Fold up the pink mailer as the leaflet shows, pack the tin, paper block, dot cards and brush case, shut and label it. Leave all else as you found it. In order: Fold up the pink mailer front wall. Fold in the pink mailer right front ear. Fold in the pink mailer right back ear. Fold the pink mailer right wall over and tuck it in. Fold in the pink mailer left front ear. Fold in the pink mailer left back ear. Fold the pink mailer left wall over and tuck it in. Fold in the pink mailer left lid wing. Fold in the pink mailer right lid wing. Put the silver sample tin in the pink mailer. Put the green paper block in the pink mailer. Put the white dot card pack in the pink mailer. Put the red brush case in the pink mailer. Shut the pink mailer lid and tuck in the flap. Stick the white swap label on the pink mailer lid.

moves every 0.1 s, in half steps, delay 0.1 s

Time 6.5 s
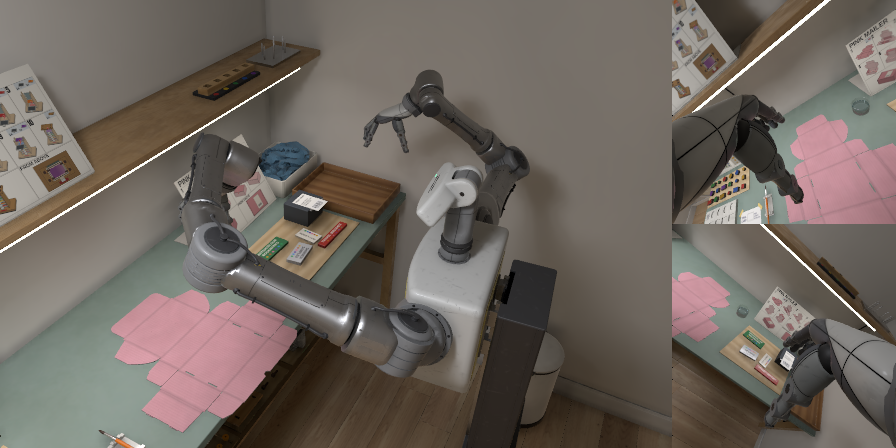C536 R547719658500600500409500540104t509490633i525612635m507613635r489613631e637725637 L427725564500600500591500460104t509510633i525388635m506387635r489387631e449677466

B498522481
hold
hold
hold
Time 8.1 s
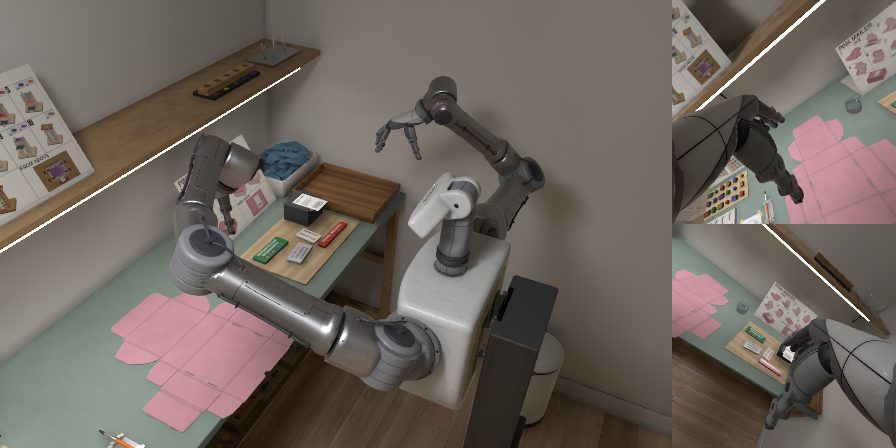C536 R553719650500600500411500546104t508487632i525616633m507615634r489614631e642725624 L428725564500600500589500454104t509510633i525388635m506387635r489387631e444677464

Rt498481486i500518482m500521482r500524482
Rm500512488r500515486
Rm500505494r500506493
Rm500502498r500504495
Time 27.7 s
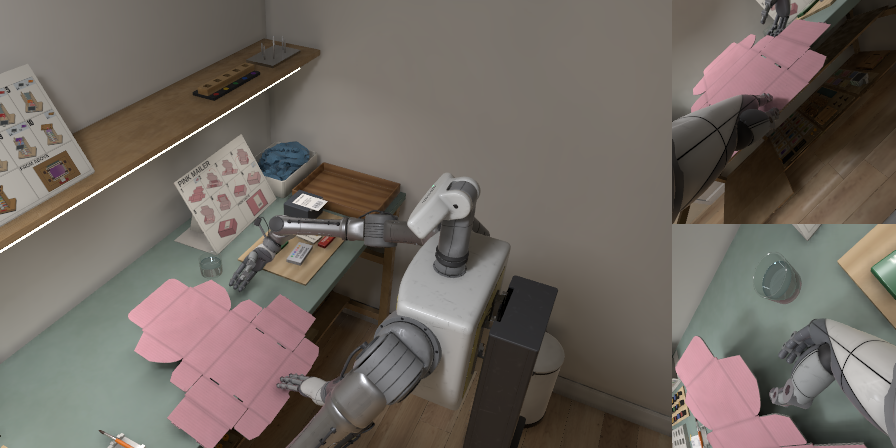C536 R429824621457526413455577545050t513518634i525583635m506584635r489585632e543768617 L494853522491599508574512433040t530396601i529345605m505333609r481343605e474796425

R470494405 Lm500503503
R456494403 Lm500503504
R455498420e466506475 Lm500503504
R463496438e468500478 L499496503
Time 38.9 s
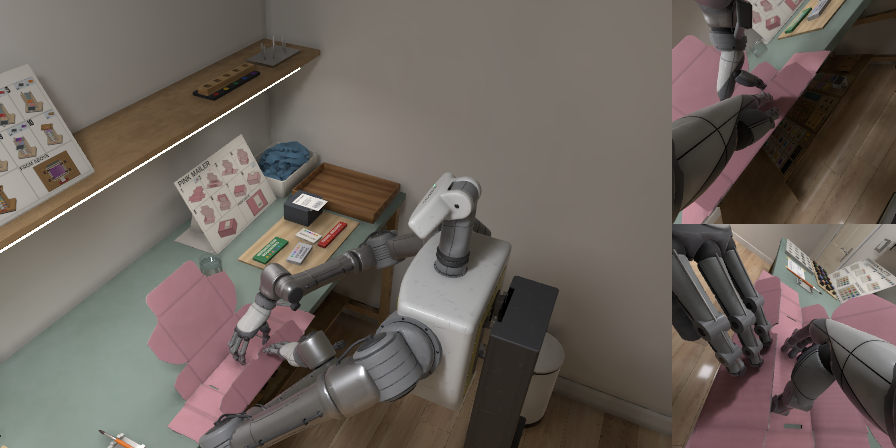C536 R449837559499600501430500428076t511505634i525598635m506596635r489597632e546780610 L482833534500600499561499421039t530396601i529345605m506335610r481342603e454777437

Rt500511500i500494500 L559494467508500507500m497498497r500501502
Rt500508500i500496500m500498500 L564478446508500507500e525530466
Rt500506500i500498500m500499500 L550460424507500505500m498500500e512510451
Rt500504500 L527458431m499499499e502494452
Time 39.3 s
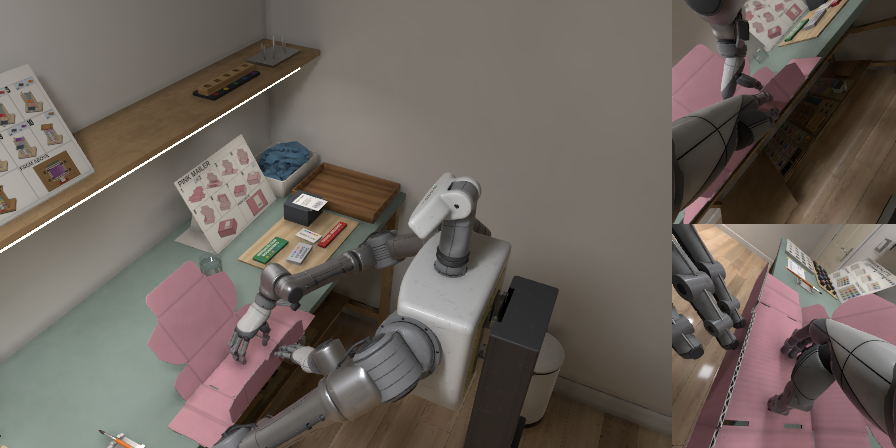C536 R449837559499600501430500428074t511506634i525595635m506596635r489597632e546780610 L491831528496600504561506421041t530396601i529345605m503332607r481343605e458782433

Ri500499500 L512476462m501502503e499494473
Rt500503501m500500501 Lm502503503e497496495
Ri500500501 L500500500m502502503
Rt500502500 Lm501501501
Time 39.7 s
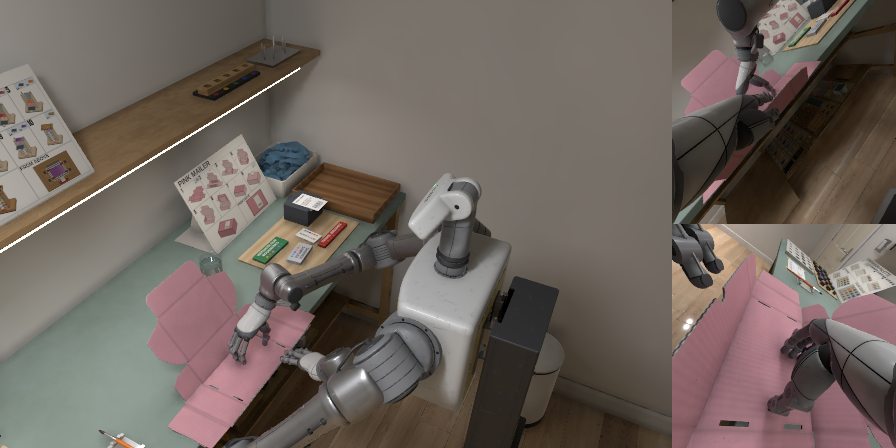C536 R449837559499600501430500428074t511505634i525595635m506595635r489597632e546780610 L495826519495600506561508421040t530396601i529345605m504333609r481343605e459782426

hold
Rt500503500
L499500498
Rt500503500
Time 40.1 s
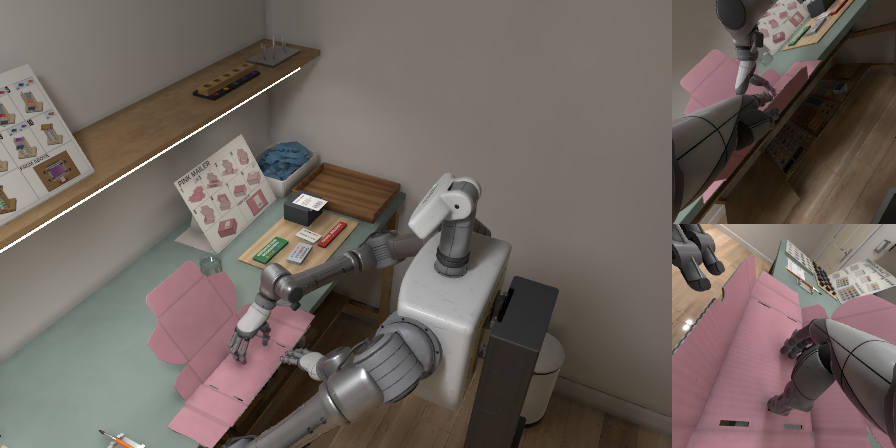C536 R449837559499600500430499428074t511505634i525595636m506595635r489597632e546780610 L495826519495600506561508421039t530396601i529345605m504335610r481343605e459782426

Rt500502500
Ri500501500
hold
Lr500498498
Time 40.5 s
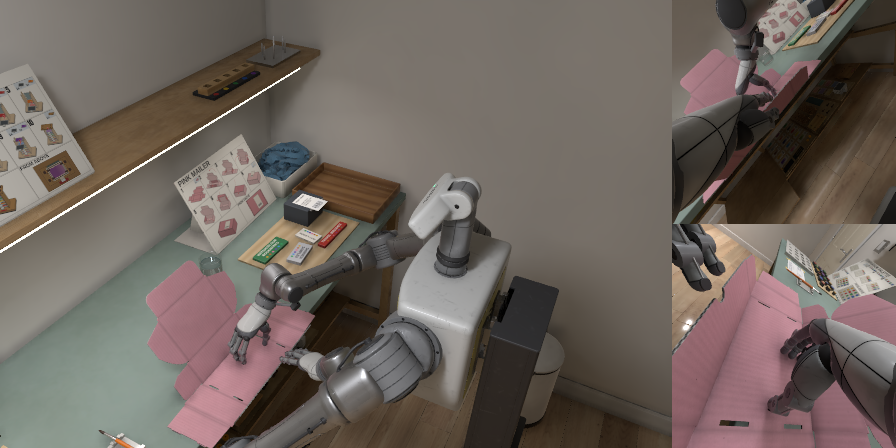C536 R449837559498600500430499428074t511505634i525595636m506595635r489597632e546780610 L495826519495600506561508421039t530396601i529345605m504334610r481343605e459782426

Lt497512512i499502501m500501501
Lt489550533i498505503m501505503r501498497
Lt482594532i497509505m502514504r504505503
Lt480619506i497509505m502518502r506512505
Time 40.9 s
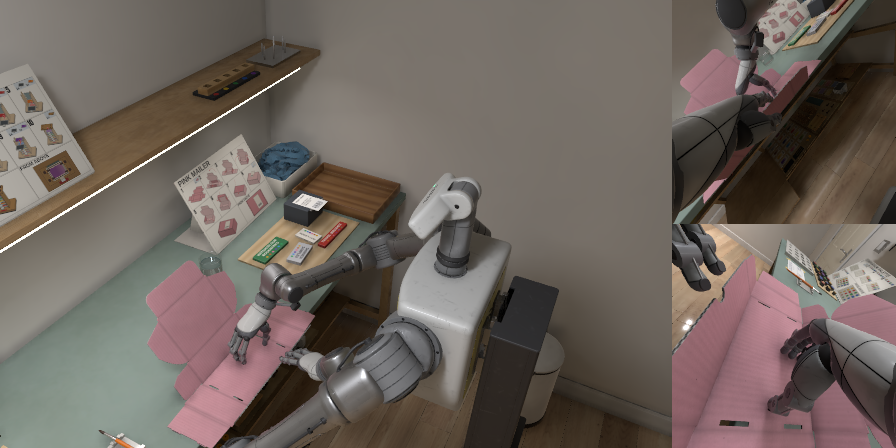C536 R449837559498600500430499428074t511505634i525595636m506595635r489597632e546780610 L495826519495600506561508421053t526411616i528348607m505337612r481343605e459782426

Lt487589487i498507503m501515498r506513504
Lt494548481i499503501r504508499
Lt498522486r502502498
hold
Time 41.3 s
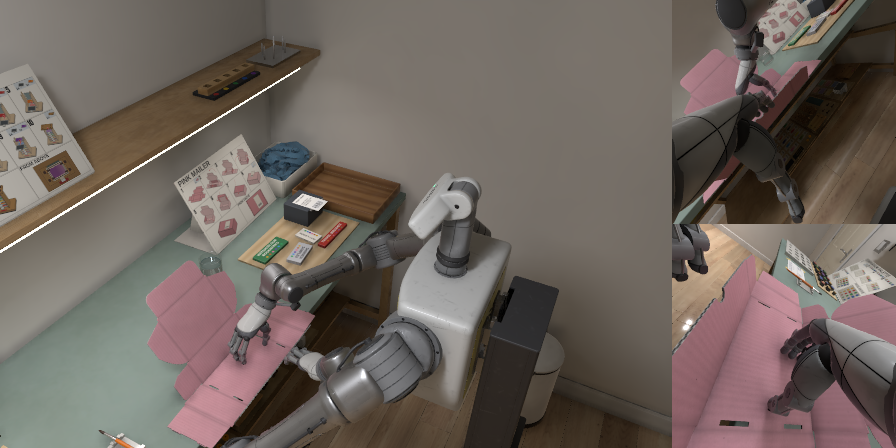C536 R449837559498600500430499428074t511505634i525595636m506595635r489597632e546780610 L495826519495600506561508421104t507529622i525358612m506357613r488357610e459782426

hold
Rt500501500 Lt500496505i503504506m500504507r496504506
Lt501486511m500504506r498504506
Rm501501500 Lt502476515i502504505m500504506r500504506
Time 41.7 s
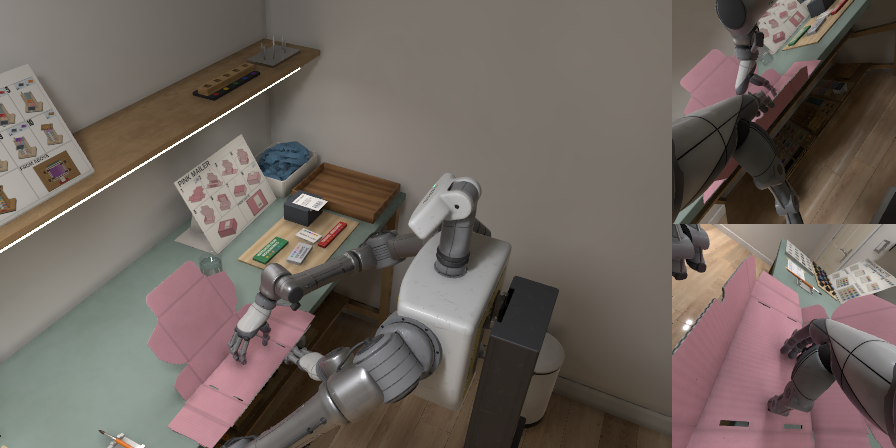C536 R449837559498600500430499428074t511505634i525595636m506595635r489597632e546780610 L495826519495600506561508421104t506538616i525358613m506358614r488357610e459782426

Lt502478512i500505505m500504506r501504506
Li499505505m500504506r501505506
Lt501492503i499505505m500505506r501507506
Lt501495502i499505505m500507506r501510506
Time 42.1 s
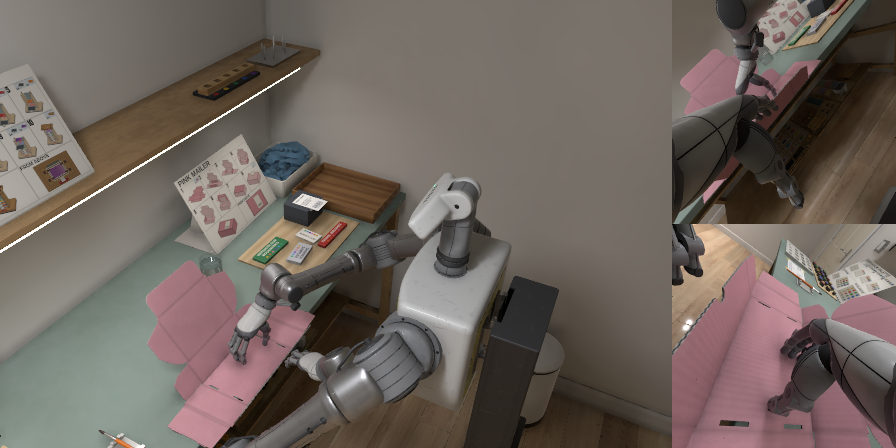C536 R449837559498600500430499428074t511505634i525595636m507595635r489597632e546780610 L495826519495600506561508421104t508513632i527365621m506363623r487363619e459782426

Li499505504m500509505r501510506
Li500506504m500510505r500510506
Li500506504m500511505r500510505
Li500506504m500510505r500511505
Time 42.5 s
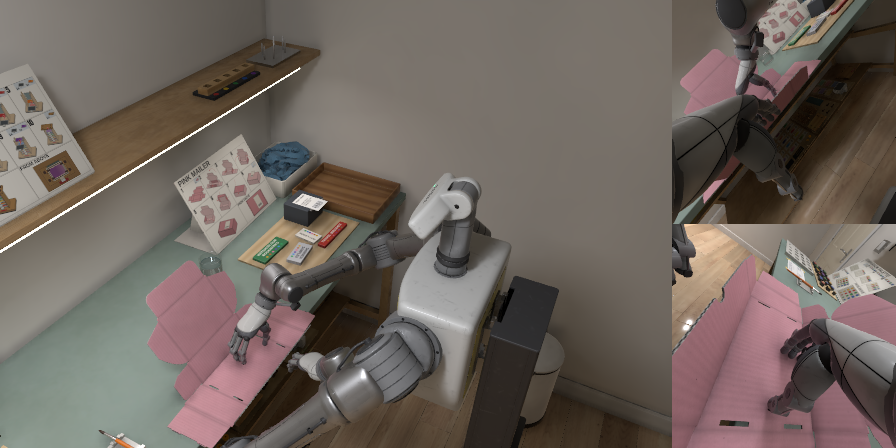C536 R449837559499600500430499428074t511505634i525595636m507595635r489597632e546780610 L495826519495600506561508421104t509508634i526371626m506373630r488375626e459782426

Li499506504m500510504
R506510499501502497500t500505500i500499500m500497500r500494500 L496496505i499506503m500507502
R507490501501504497500t501517500i500493500m500493500 L468474521496496497500i499506503
R505466502501506497500t502530497i500485499m500489499 L440448541493492495500i499508503e457452538
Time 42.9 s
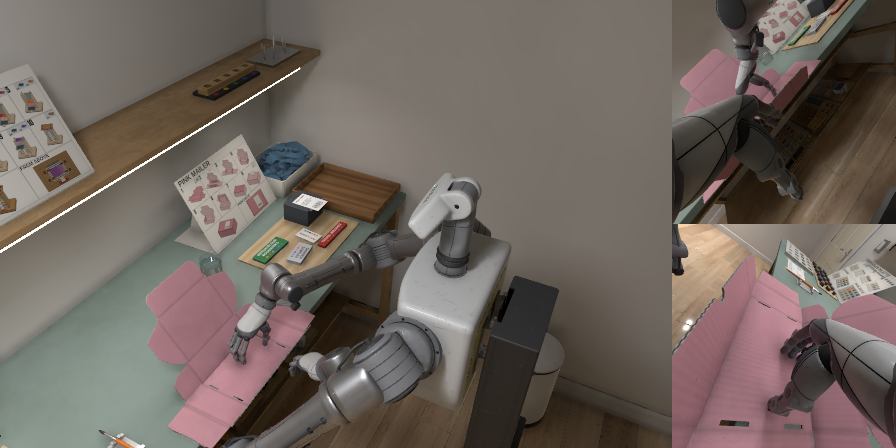C536 R449837559499600500430499428074t511505634i524595635m507595635r489595632e546780610 L494826519495600506561508422104t509508634i525379631m506386635r489386631e458782426

R505442504500506500500t503537493i499479498m500486499r500499500 L425434551491490491500i500507503e446434547
R505434506500506500500t498490501i500503500m500502501 L423436552488488490500
R506446503500504500500i501511501 L441454538489490492500
Rt496476503 L471476518
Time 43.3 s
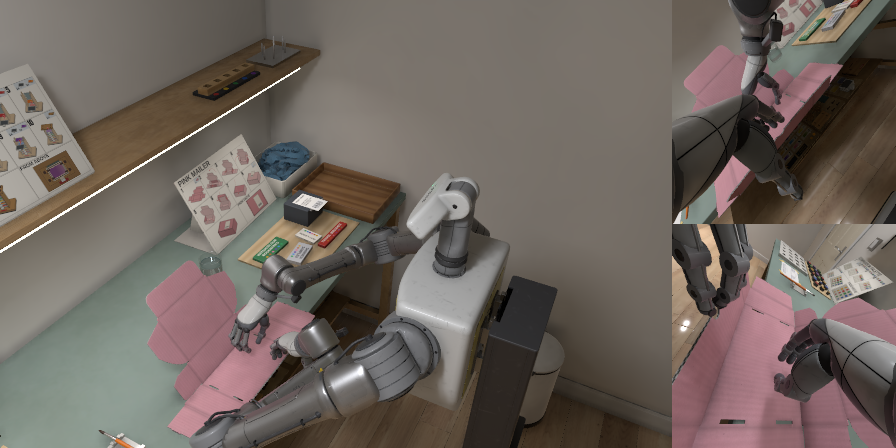C536 R450828559499600500427500431029t516535631i524579635m507583635r489591632e547778613 L480815528501600499567499426104t509508634i525387635m506387635r489386631e449771435

R504492498
hold
hold
R502482504500502500500 L484490508498496496500
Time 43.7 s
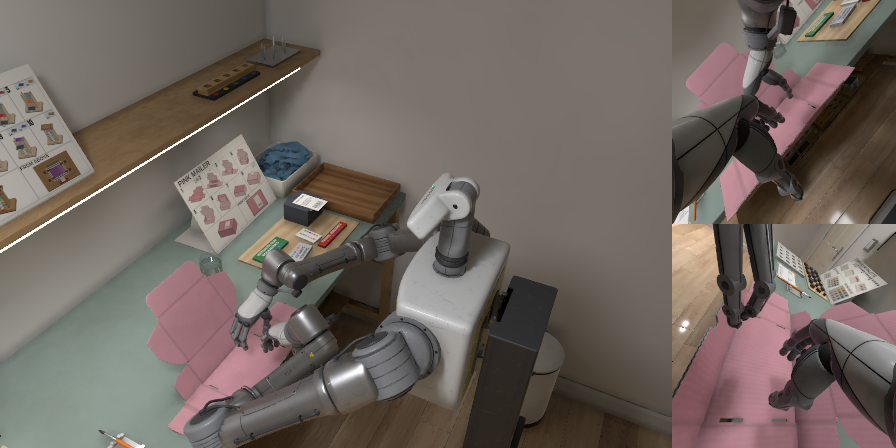C536 R450824560500600500427500432063t512512634i525591636m507590636r489591632e547776614 L476812530503600497568496427104t509508634i525387635m506387635r489386631e447768437

R505464509497506499500 L467482519495494494500
R513452520492516497500 L458484522491494491500
R527450533487526493500 L459496517490496489500
R546450548484530491500 L464504512489496488500
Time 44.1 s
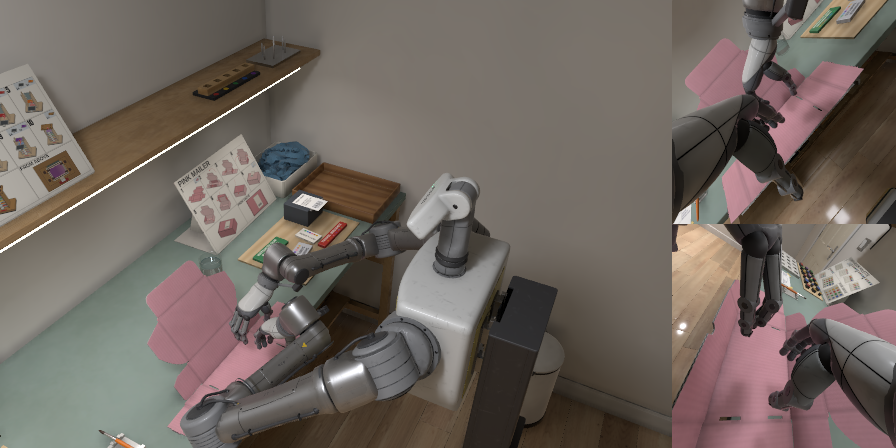C536 R451819562500600498423499436063t512512634i525591636m507590636r489591632e549774616 L470810533507600493570490430104t509508634i525388635m506387635r489386631e445764439

R559454557483532489500 L467508511489498488500
R564464552483534489500 L473512510488498490500
R562476540483534489500 L479516507488498490500e492484515
R559490518483532493500 L487518505
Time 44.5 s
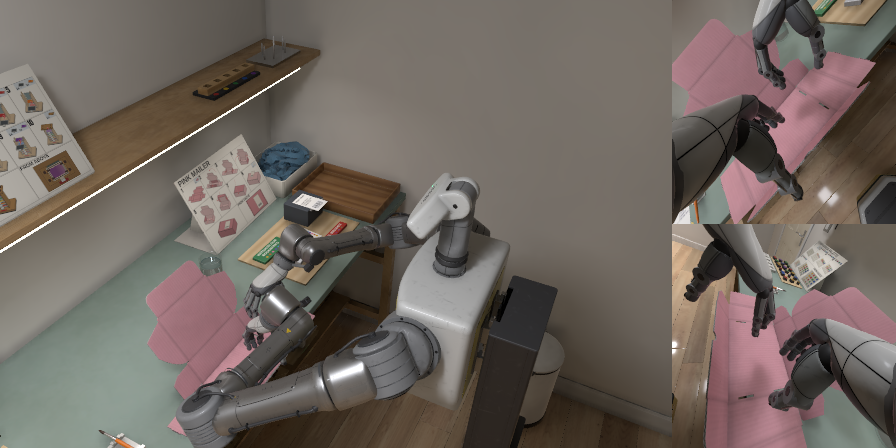C536 R461809572505599486410498456063t512512634i525591636m507590636r489591632e562772623 L464812535516598485570478432104t509508634i525388635m506387635r488386631e443760441

R558502503484532499500 L490522503
R558508494483534502500 L496530500
R559512492484536504500 L497534499
R556518491484534504500 L497540499
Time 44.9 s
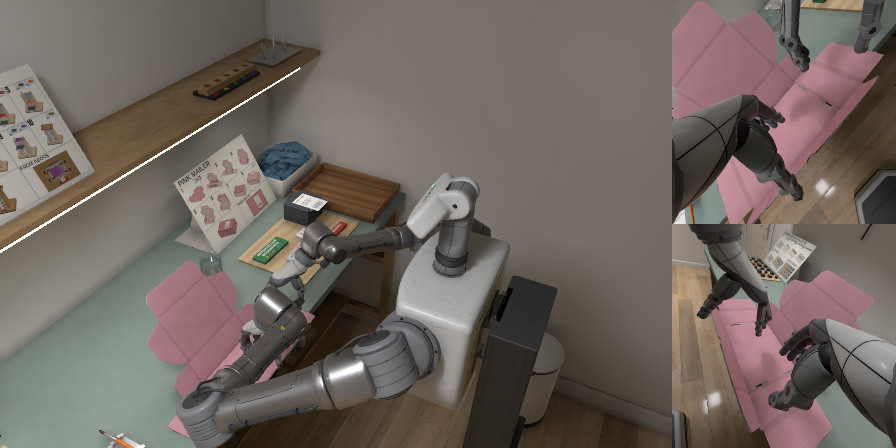C536 R473809574502596473402496479063t512512634i525591636m507590636r489591632e579776623 L461816536519597482570474433104t509508634i525388635m506387635r488386631e443761442

R551522494484534504500 L498542501
R538524496484534504500 L497542499
R529528496486534503500 L497542499
R514532497490526503500 L496544497500502500500
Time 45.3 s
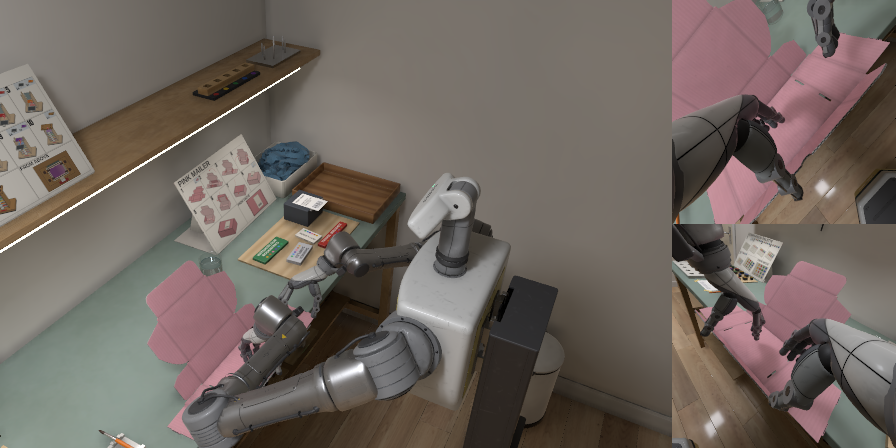C536 R483812573491592462400492504063t512511634i525591636m507590636r489591632e596786616 L461825537519597482570474433104t509508634i525388635m506387635r489386631e446765442

R502536499496520502500 L500542496502506499500
R493546504500516500500 L498530496502510499500e502504495
R486554507500514500500 L496522493501516502500t500498500e496494493
R479562511500512500500 L491514487500526500500t501493502m501500501
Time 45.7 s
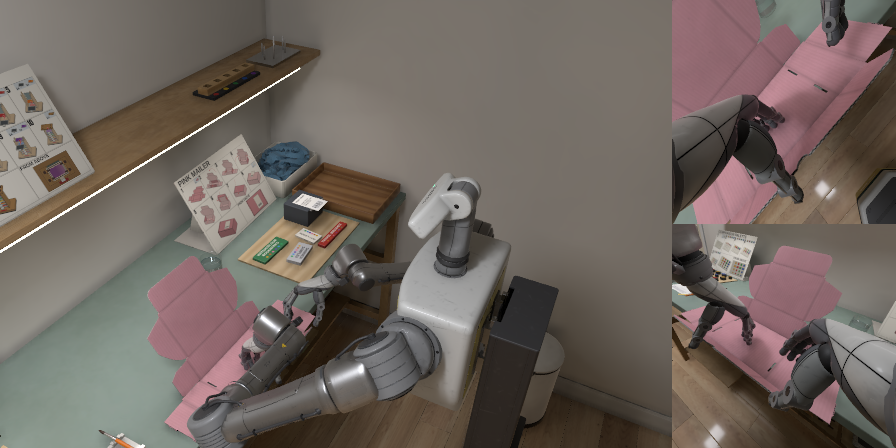C536 R484820573483590460403491521063t512511634i525591636m507590636r489591632e602794606 L460833537518597481567474431104t509512632i525388635m506387635r488386631e447768441

R473562512502512499500 L488512481499532498500t502487503m503501502
R478544509 L490512485499524498500t502483504m505502503
R488518502501504502500 Lt503482503m506505503
Lt502484503m506507503
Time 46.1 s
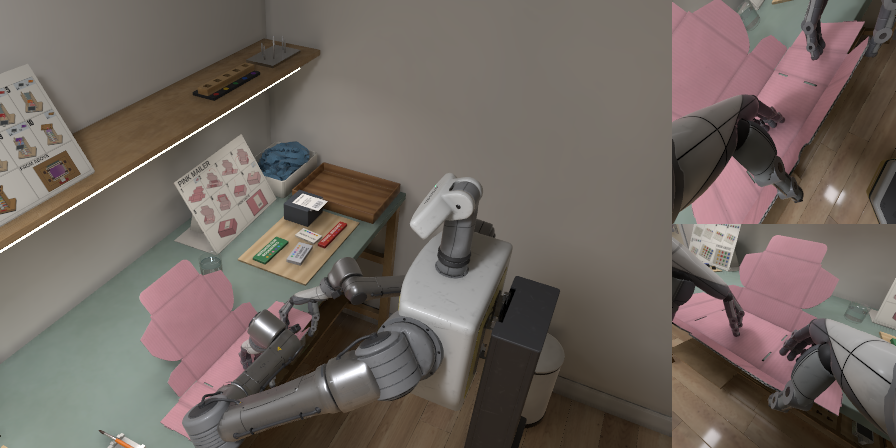C536 R479831576481590461404492528064t512510634i525591636m507590636r489591632e600799599 L458833535513597479555476420104t509507633i525388635m506385635r488386631e446765439

L505512493497502495500t501495501m503505502
L508512494496502493500
hold
hold
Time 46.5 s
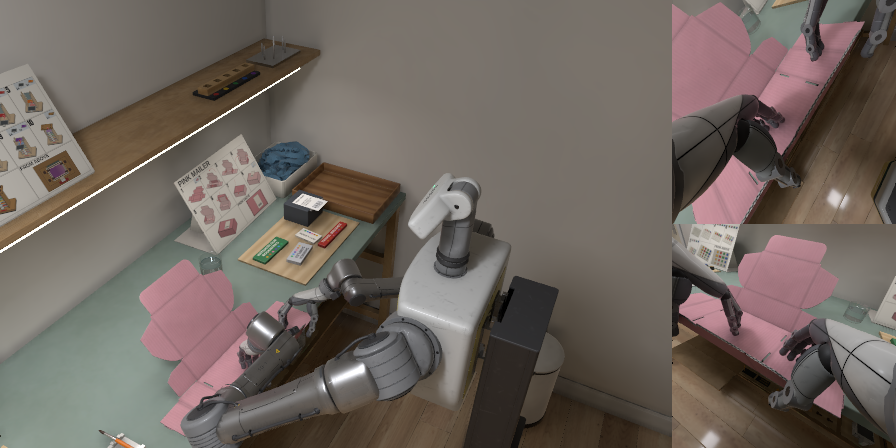C536 R479832576480590462405491529063t512511634i525591636m507590636r489591632e600800598 L457833535512597481554477419091t511495636i525388635m508388636r488386631e446765438

R466492513 L502512490495518494500
R431484527 L497512486495532494500
R408480519 L494512485495532494500
R408484497 L495512487495524494500t498517496m498498498
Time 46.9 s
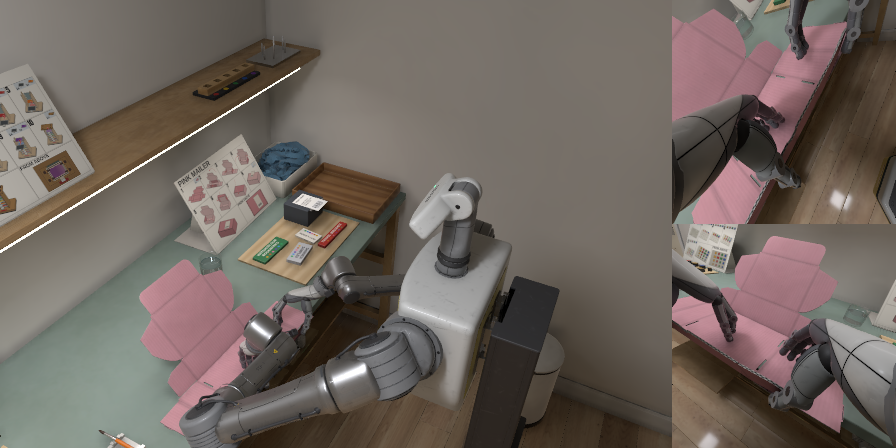C536 R472830579480590461405491529064t512511634i525591636m507590636r489591632e594799601 L456833534509597479546477414091t511495636i525388635m508389636r488386631e445763437

R422488460 L501512488495514494500m496496497
R441492427 L504510491t498518495m495494497
R472498408t500502500 Lt500503499m496493499
R498504411t500502500 Lt500497501m497497501
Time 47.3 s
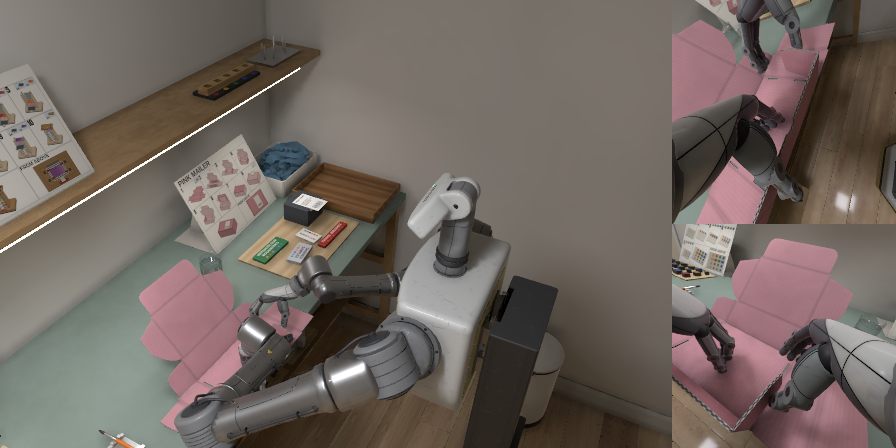C536 R456828572481590461404492528064t512510634i525591636m507590636r489591632e577801597 L455834533508597478535477409104t509512632i525387635m505388633r488386631e443760435

R508506446 Lt501494502i499501500m499502503
Lt501491503m501506504
Lt501490503m503506504
Lt501490503m503506504
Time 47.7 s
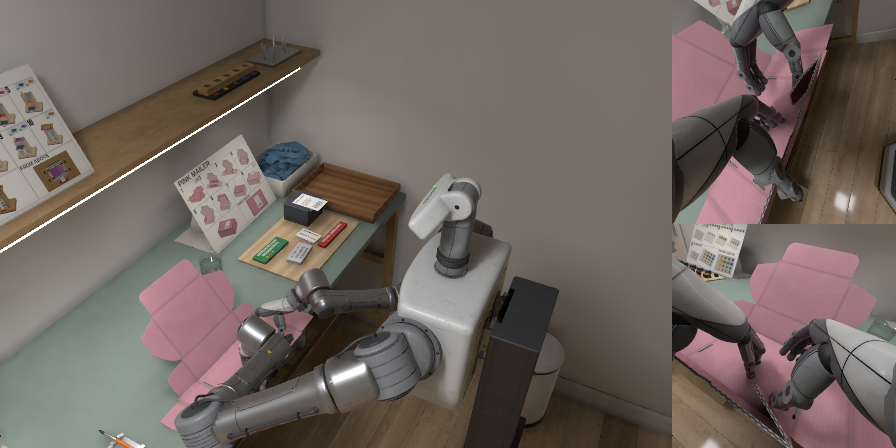C536 R456829560480590462405491529062t512512634i525591636m507590636r489591632e575806589 L456833533508597478535477409104t509509633i524389635m505387634r488386631e443760435

Li501501501m504506504
Lt500498501m503503503
Rt500498499 L502500499500500500500t499505498i501500500m502501501
Rt500497499
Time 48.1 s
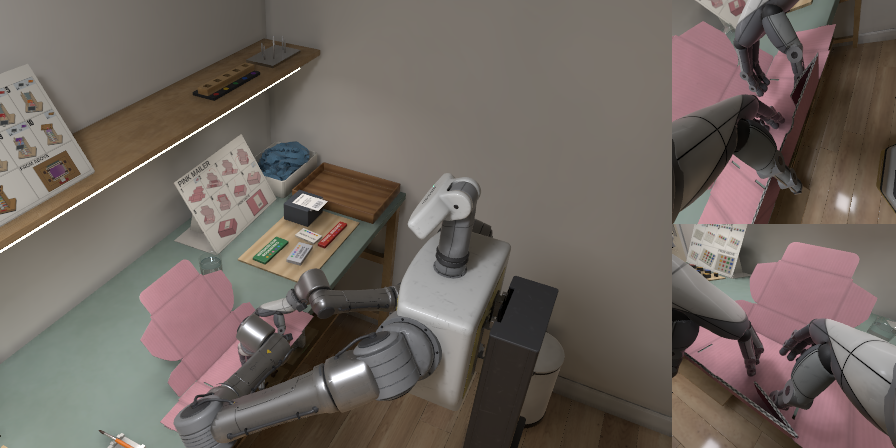C536 R456829561480590462405491529061t512513634i525591636m507590636r489591632e575805589 L455833533508597479536478409096t510501636i525389635m508389637r488386631e443760435

Lt499507497i500498499m497495496
R502498499 Lt500502499i500499500m496494496
Rt500498500 Li499501501m495494496
L502500499497500499500i500501500m499499499
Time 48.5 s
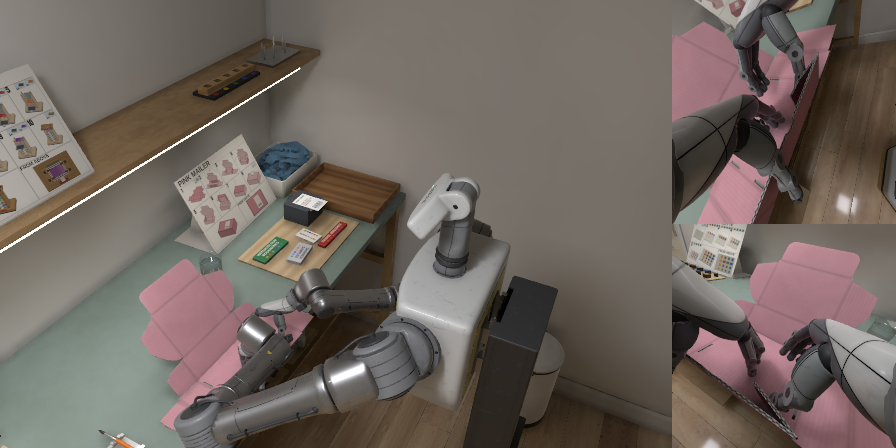C536 R456829561480590462405491529063t512512633i525591636m507590636r489591632e575806589 L455833533508598479536478409104t509510632i525387635m506386635r488386631e444761435

R503500496t500498501 L504504495494500497500i500499500m501502501
R503498501 L505508493493500495500i500498500m502503502
R500496525t500498501 L505508493i500500501m503504502
R497494554 Li500501500m504508504
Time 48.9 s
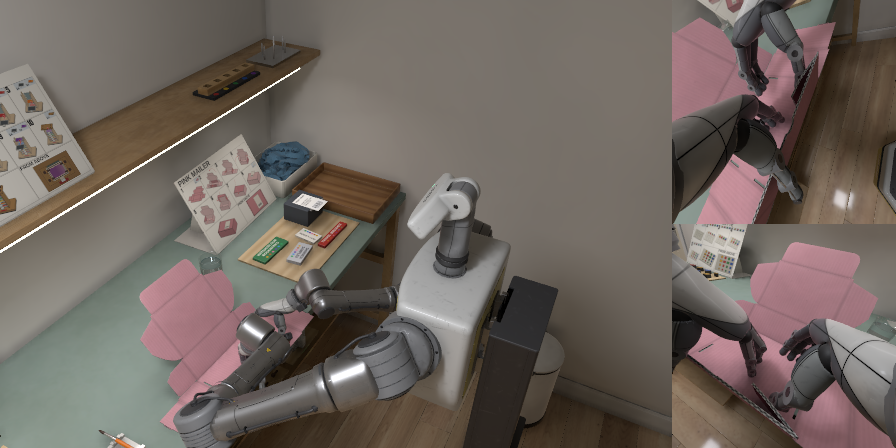C536 R456829561480590462405491529063t512511634i525591636m507590636r489591632e575806589 L455833533509597477535475410104t509510632i525387635m504384633r488386631e443760436

R501494583499500498500 Lt500502500m506508504
R510496601495500498500t500500499 Li500500501m506508504
R525502607492500497500t500501500 L506512495494502497500t500503499i500502501m506511503
R529508607490500498500t500501500 Lt500503499i499500500m504512502
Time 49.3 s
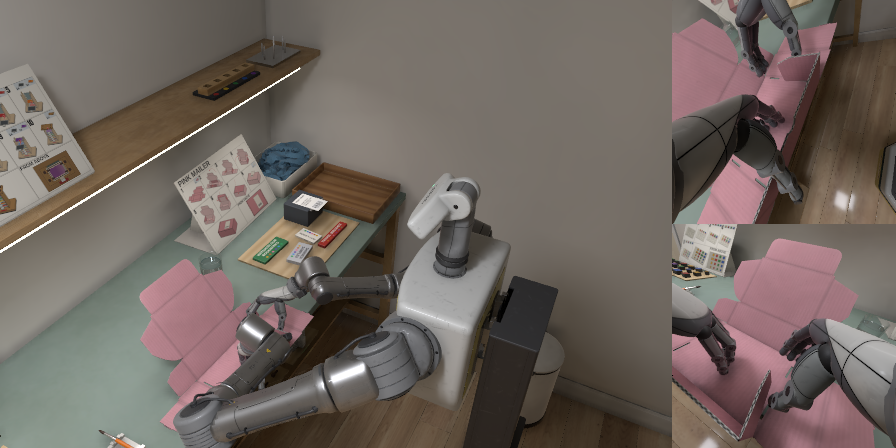C536 R456828576481590460404493529065t512510634i525591636m507590636r489591632e577800599 L455833533508597478536476410104t509511632i525388635m507385636r488386631e443760435

R521508609491500496500t500501500 Li500499500m502512501
R503504609493500495500 Lt500502499m500509500
R483502597493500495500 Lt500502499m497505499
R466502577495500496500 L505510493m494500499
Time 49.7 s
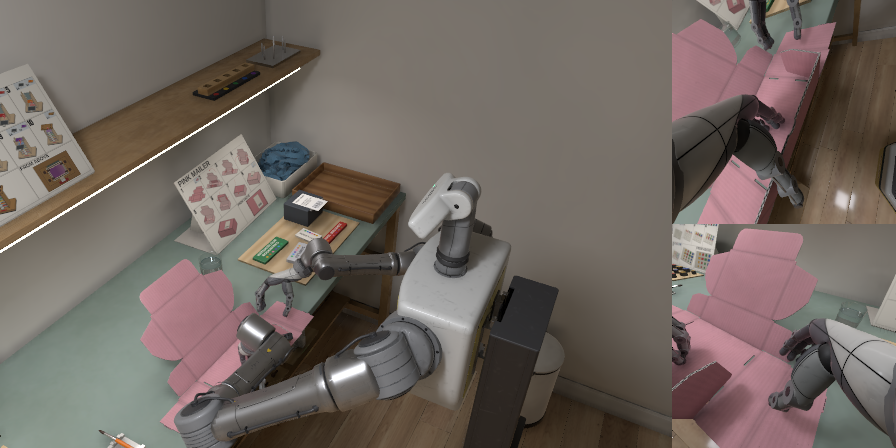C536 R460830598484587454404497529063t512511634i525591636m507590636r489591632e581790612 L455833533508597477536476410104t508514631i525388635m510392636r488386631e443760436

R442504553 Lt500501500m492496500
R428508527 Lt500501500m492493500
R440508493 Lm493494501
R460508467502502499500 Lm497494501
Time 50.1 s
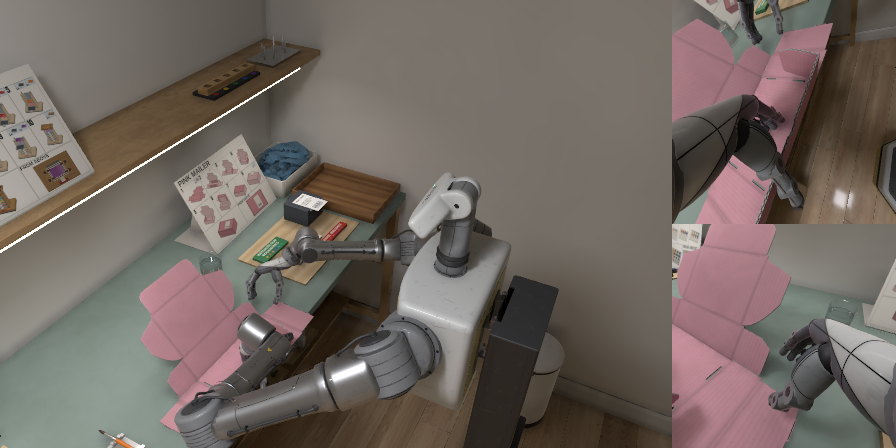C536 R449831610486586452404500528063t512511634i525591636m507590636r489591632e568784616 L456833533509597477534475409104t508516630i525388635m504391634r488386631e443760436

R476508447 Lm500495501
R488508439 Lm503494501
R513508448501498502500 Lm506494500
R536504461501496502500 Lt500499500m508494500
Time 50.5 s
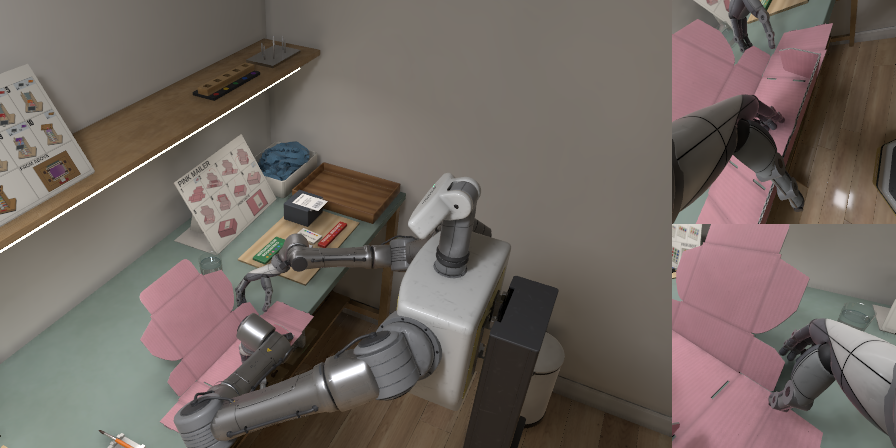C536 R443833602486587452404500529063t512511634i525591636m507591636r489591632e563787611 L456833533509597477535475409104t508517630i525388635m504390635r488386631e443760436

R552498470504492503500 Lm507494500
R554490469508486503500
R546480467514478504500i500499500 Lm503494500
R531470465517472507500 Lm500494500
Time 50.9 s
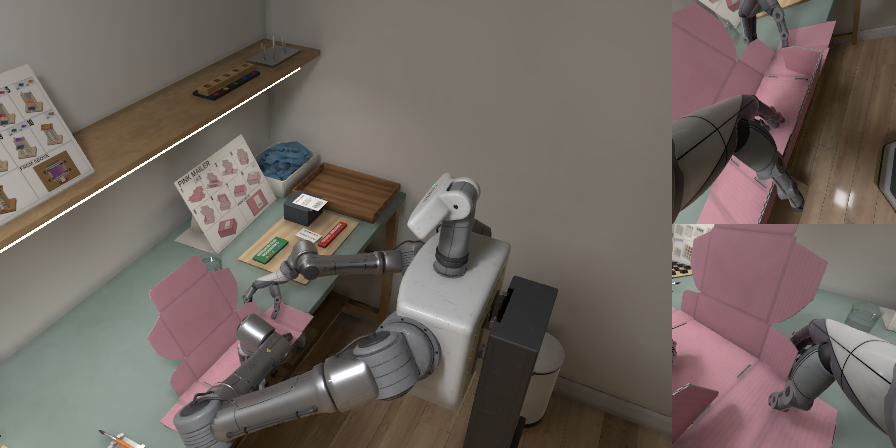C536 R452833595487588454403498524064t512511634i525592636m507590636r489591632e572790611 L455833533508597477536475410104t508517630i525388635m509390635r488386631e443760436

R514470461520470508500i500498500 Lm497494501
R504474460520468508500
R496484457518466509500 Lm499498500
R488492456516466509500i501499500 Lt500501500m499495500
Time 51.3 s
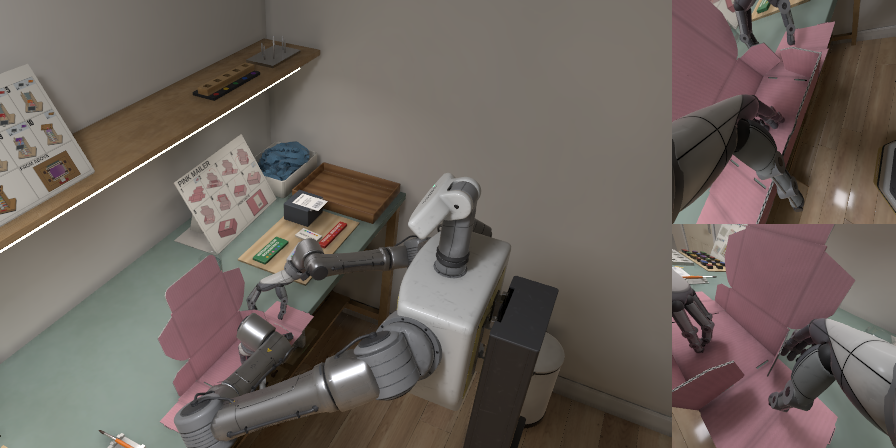C536 R456828588490593465400491503063t512511634i524591636m507591636r489591632e574787614 L455833533508597477535475410104t508516630i525388635m507390635r488386631e443760436

R478498455515466510500 Lt500502500m499493500
R473502453515466510500 Lt500503499m499494500
R473508453515466510500
R475512457513468511500i500501500
